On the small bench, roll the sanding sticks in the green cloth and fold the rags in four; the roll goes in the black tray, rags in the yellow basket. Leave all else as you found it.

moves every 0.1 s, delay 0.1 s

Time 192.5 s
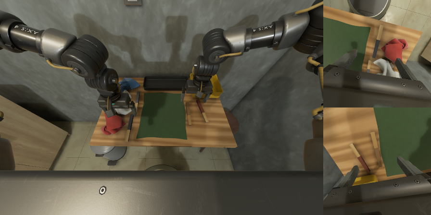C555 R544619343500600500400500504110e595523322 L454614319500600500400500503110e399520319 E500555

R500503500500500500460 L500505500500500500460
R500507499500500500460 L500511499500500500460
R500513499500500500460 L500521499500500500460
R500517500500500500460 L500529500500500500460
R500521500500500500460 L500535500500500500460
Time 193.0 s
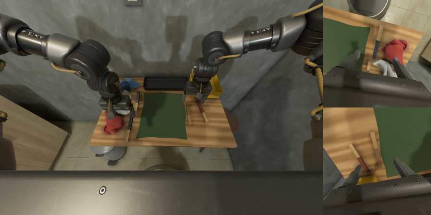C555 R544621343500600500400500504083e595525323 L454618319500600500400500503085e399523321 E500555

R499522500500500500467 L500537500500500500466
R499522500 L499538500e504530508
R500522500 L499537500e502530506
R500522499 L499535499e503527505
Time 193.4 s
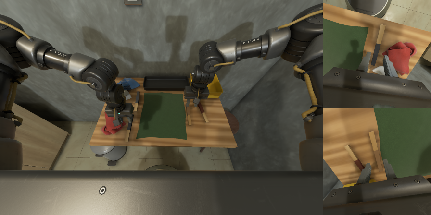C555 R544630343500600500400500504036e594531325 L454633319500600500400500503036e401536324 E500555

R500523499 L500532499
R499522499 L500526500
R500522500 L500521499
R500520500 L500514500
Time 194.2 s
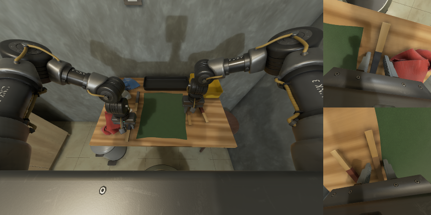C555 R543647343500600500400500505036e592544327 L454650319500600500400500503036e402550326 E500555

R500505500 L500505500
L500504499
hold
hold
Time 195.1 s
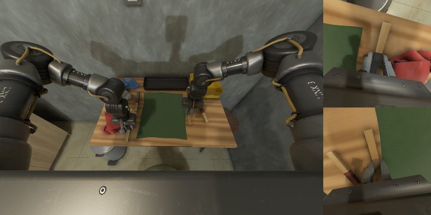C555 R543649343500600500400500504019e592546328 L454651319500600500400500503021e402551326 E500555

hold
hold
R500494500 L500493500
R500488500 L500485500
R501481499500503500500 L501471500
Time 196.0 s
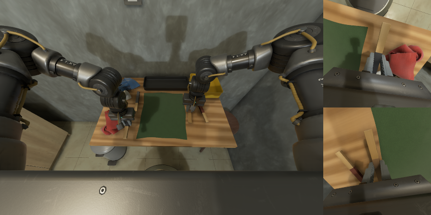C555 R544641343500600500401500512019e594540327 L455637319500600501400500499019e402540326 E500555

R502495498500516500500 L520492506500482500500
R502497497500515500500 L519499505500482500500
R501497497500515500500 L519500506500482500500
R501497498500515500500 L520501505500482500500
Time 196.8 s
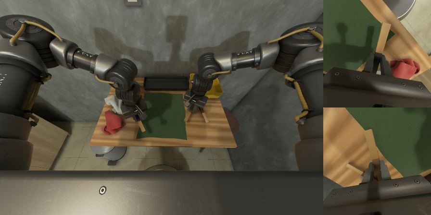C555 R545638341500600500416500555019e597540326 L471633324500600500414500449019e418537330 E500555

R501498497500515500500 L520501505500482500500
R502498497500515500500 L520501505500482500500
R502498498500515500500 L519500505501482500500e519500502
R501498498500515500500e501498499 L519500506501482500500
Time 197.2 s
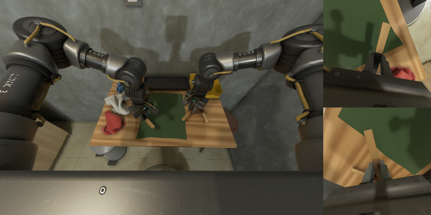C555 R545637340500600500428500569019e598541325 L478634326500600500427499431019e423539331 E500555

R501498498500516500500 L519500505500482500500
R501498498500515500500 L520500505500482499500
R501499497500515500500 L520500505500482499500
R501499497500515500500 L519500506500482500500
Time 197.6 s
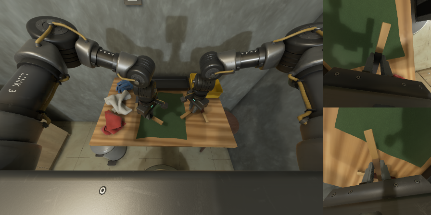C555 R546636339500600500444500583019e599540325 L485633328500600500447500415019e431539332 E500555

R502499498500516500500 L519500506500482500500
R502499498500516500500 L520501505500482500500e520498500
R501499498500515500500 L520502505500482500500e522494499
R501498497500515500500 L520505506500482500500e524496498
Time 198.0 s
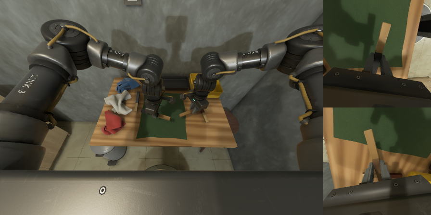C555 R546636338500600500463500593019e600541324 L493633330500600500470500405019e438540332 E500555

R501498497500515500500 L518510506500482500500
R501498497500515500500 L515520505501485500500
R501498498499515500500 L511529503501490500500
R501499498499514499500 L506532501500495500500
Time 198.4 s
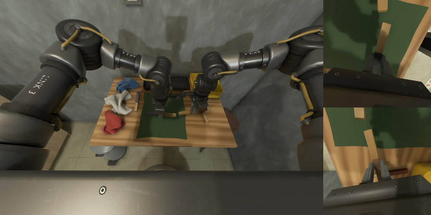C555 R547635337500600500483499599019e601541324 L500637332500600500493500400019e446541331 E500555

R501499499500512499500 L502527500
R500499499500509500500 L500519500
R500499498500506500500 L499512500
Le499509501
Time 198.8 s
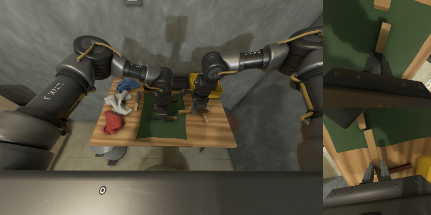C555 R547635337500600500501500600019e601541324 L502649333500600500498500400019e449551331 E500555

hold
L500500500
hold
hold
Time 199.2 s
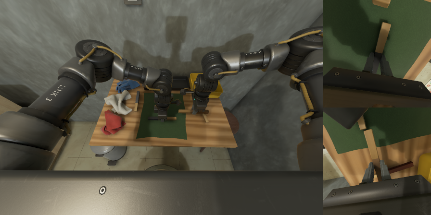C555 R547635336500600500502500600019e601541324 L502650333500600500497500400019e448552331 E500555

L500500499500500500515
hold
R500500500
L500499500
hold
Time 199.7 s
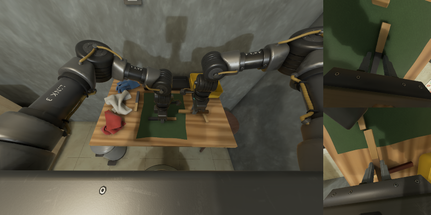C555 R547635336500600500502500600019e601541324 L502650332500600500497500400034e448553331 E500555

hold
L500500500
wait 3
L500494500
L500485500
L498472501500501500500
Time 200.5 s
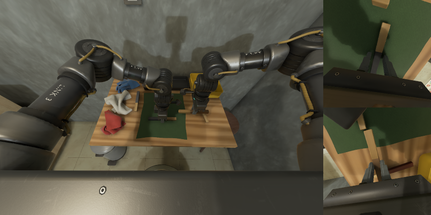C555 R547635336500600500502500600019e601541324 L502648333500600500497500400034e448552331 E500555

L495464503500504500503
L490467508500509500500
L486478511500514500500
L483489513500518500500
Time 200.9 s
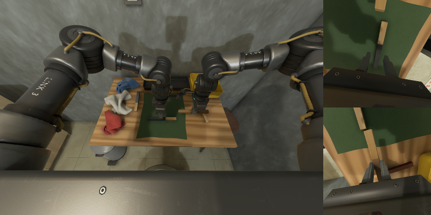C555 R547635336500600500502500600019e601541324 L499636335500600500489500401037e445543332 E500555

L482496514500518500500
L482499514500518500500e486492500
L482499514500518500500e488490499
R497500500 L483498514500518500500e488491499
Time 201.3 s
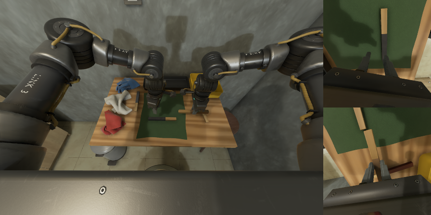C555 R547635336500600500502500600019e601542324 L493634340500600500465500406037e439540332 E500555

R492500500 L482499514500518500500
R484499501e485498506 L483499514500518500500
R477500500e480497507 L482499514500518500500
R473500500 L482498514500517500500
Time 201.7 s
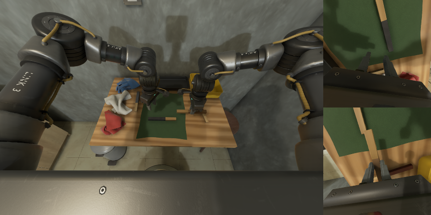C555 R543635337500600500502500600019e598542325 L486634346500600500443500418037e434537331 E500555

R473501500 L482499513500517500500
R472499501 L483498514501518500500
R472501500 L483500514501518500500
R472500500 L483499514500518500500
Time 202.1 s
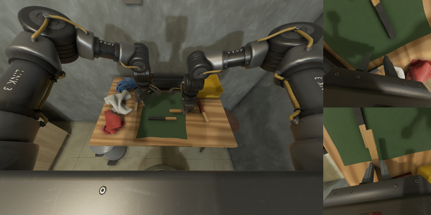C555 R532634337500600500502500600019e588541328 L479633351500600500425500434037e429534331 E500555

R472500501 L482498514500518500500
R472500501 L482499514500518500500
R472501500e472494503 L483499513500517500500e494493499
R472500500e471488502 L483499514500517500500
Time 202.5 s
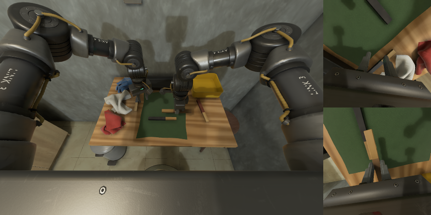C555 R521634337500600500502500600019e578542330 L472632357500600500411500455037e426532330 E500555

R473500501e471490501 L483498514501518500500
R472501500 L482500514500518500500
R472501501 L482501514500518500500e492501499
R474505501 L482506514500518500500e491508500
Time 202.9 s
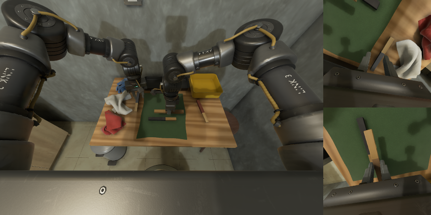C555 R510636337500600500502500600019e566540331 L465633363500600500403500478037e424531330 E500555

R478511501 L483512513500517500500e491514501
R485517500 L488523510501513500500e494524503
R493520500 L493533506501508500500e498531504
R498519500 L497534502
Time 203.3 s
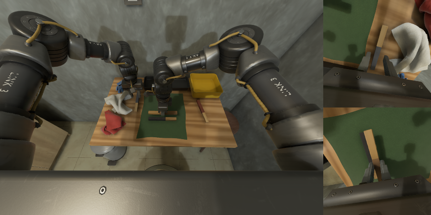C555 R502640338501600500502500600019e557543331 L459639367500600500400500498037e421536330 E500555

R500516500 L499528501500501500500
R500510499 L501519500
R500506499 L500511499
L500505499
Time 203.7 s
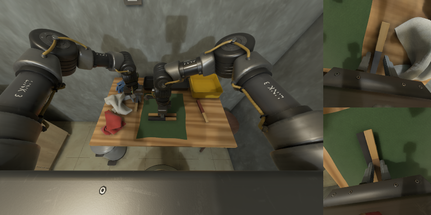C555 R502646337500600500502500600019e555548331 L459650367500600500400500500037e421546331 E500555

R500501500
hold
R501500500
hold
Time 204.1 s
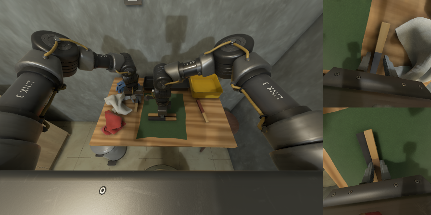C555 R502647337500600500502500600019e555549331 L459650367500600500400500500037e421547331 E500555

hold
hold
L501499500
hold
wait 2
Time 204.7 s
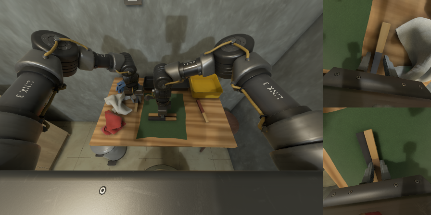C555 R502647338500600500502500600019e555549331 L459650367500600500400500500037e422547331 E500555

R500500500500500500513 L500500500500500500463
hold
hold
hold
hold
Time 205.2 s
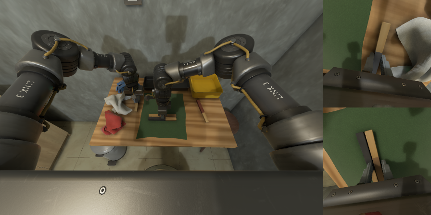C555 R502647338500600500502500600032e555549331 L459650367500600500400500500019e422547331 E500555

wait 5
R500493500 L500497500
R500485500500499500504 L500493500
R504474500500497500500 L500486500
R508469500500494500500 L500481499
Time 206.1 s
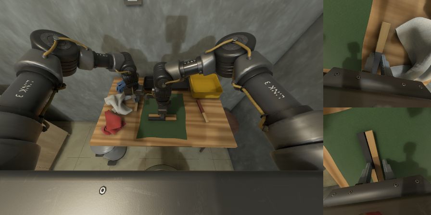C555 R502643338500600500501500600035e557545331 L459649367500600500400500500019e421545331 E500555

R515474502500489500500 L500473499
R520485503500485500500e518481499 L501468499500499500500
R523495503500482500500 L505467496500495501500
R524498504500482500500 L510472492500490500500
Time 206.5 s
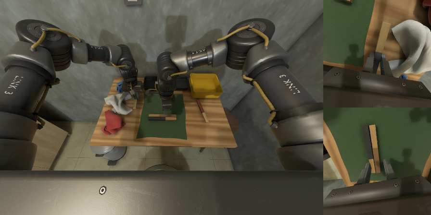C555 R508634339500600500486500599036e563537331 L459638367500600500400500499019e419537330 E500555

R524500504500482500500 L514481489499486500500
R523500504500482500500 L515491488499485500500
R522500504500482500500 L516497488500485500500
R523501504500482500500 L515500488500484500500
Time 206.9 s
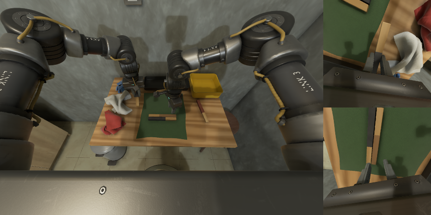C555 R516634340500600500464500593036e570536330 L464631364500600500401500483019e420535330 E500555

R523501504500482500500 L515501488500484500500
R523500504500482500500 L515501487499485500500
R523500503500483500500 L515501487500485500500
R523500503500483500500 L516500488500485500500
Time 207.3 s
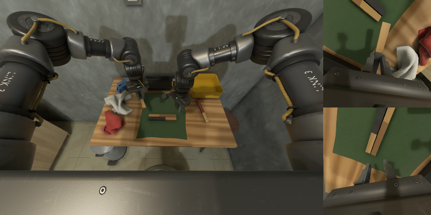C555 R525634341500600500442500581036e577535329 L469631359500600500407500462019e422536330 E500555

R523500504500482500500 L515501488500485500500e508500501
R523500504500482500500 L515500488500485500500e508500501
R523500503500482500500 L515501487500484500500
R523500503500482500500e516493495 L516500487500484500500
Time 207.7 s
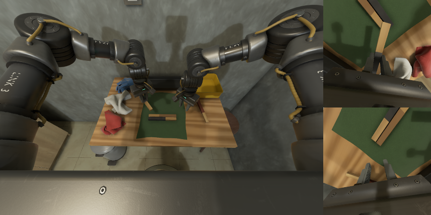C555 R535634343500600500424500565036e585533328 L475632354500600500417500444019e425537331 E500555

R523500504500482500500 L515501488499485500500
R523500504500482500500 L515500488500485500500
R523500503500483500500 L515501488500484500500
R523500503500482500500 L516500487500484500500e511500501
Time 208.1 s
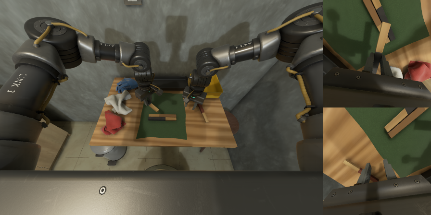C555 R544635344500600500410500544036e592531326 L481632349500600500431500428019e429539331 E500555

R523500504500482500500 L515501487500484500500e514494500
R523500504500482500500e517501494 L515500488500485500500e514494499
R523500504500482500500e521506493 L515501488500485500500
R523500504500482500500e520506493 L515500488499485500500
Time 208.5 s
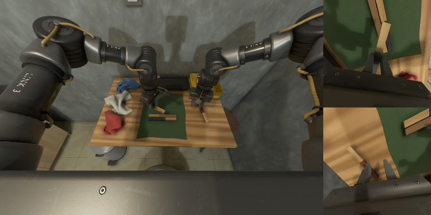C555 R553635346500600500402500521036e598530323 L488632344500600500449500414019e434538332 E500555

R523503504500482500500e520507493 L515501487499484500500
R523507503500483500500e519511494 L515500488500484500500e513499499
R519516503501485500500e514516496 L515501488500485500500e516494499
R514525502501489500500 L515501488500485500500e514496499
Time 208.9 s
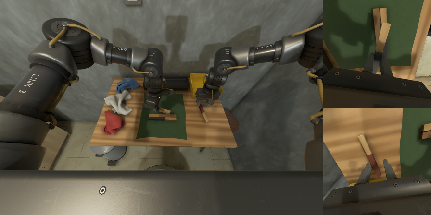C555 R562636347500600499400500496036e607533320 L494633339500600500468500405019e439539332 E500555

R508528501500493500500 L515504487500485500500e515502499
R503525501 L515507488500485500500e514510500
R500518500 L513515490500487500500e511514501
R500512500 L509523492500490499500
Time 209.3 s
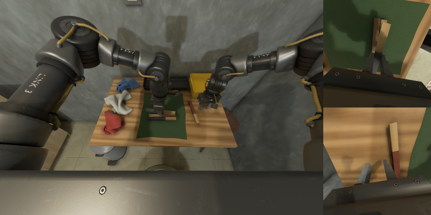C555 R566647348500600500401500485036e608541321 L500634334500600500491500400019e446541331 E500555

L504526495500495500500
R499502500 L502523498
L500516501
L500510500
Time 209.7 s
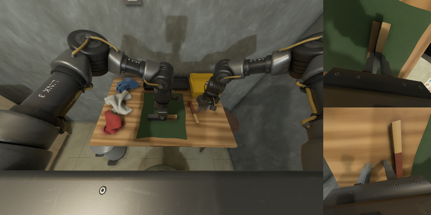C555 R566649348500600500401500485036e608542321 L502644332500600500498500400019e448548331 E500555

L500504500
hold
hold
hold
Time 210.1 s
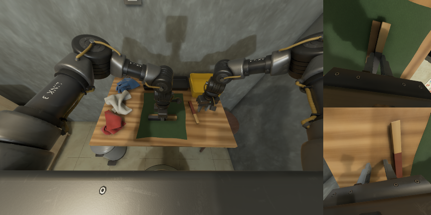C555 R566649348500600500401500485036e608542321 L502646332500600500497500400019e448549331 E500555

R500496500 L500499500500500500511
R500491500
R499484500
R496480499 L499499500500500500472
R488483497 L499494500
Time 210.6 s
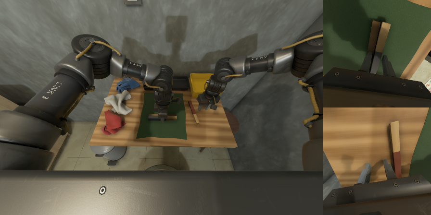C555 R566646348500600500401500485036e608540321 L502646332500600500497500400030e448549331 E500555

R479489496 L499486499500500500504
R474496494 L494476494
R473500495 L488471488
R476507495 L477480477
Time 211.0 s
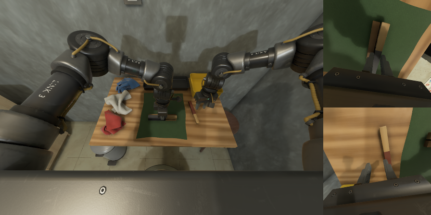C555 R558641346500600500401500485036e602538323 L501639331500600500497500400033e445543331 E500555

R481513497 L469494469e474493501
R490517498 L464504464
R496516500 L465505465
R500513499 L468506467
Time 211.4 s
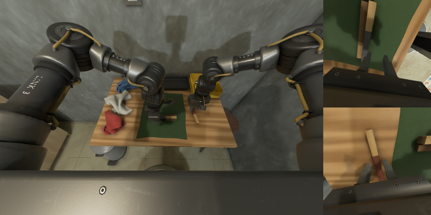C555 R552645345500600500401500485036e598541325 L491636321500600500497500400034e437542332 E500555

R501508500 L472504471
L479503478
L487502486
L494501494
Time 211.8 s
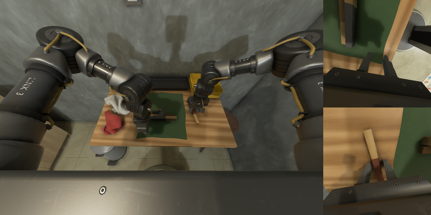C555 R552649345500600500401500485036e598544326 L479638310500600500497500400034e429544332 E500555

R500500500
L500500500
hold
hold
R500500500500500500464
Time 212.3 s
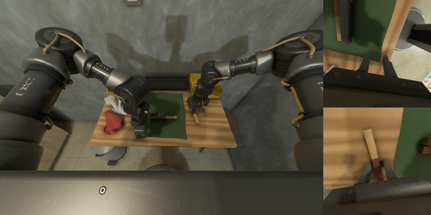C555 R552649345500600500401500485036e598544326 L478638308500600500497500400034e428544332 E500555

hold
hold
hold
hold
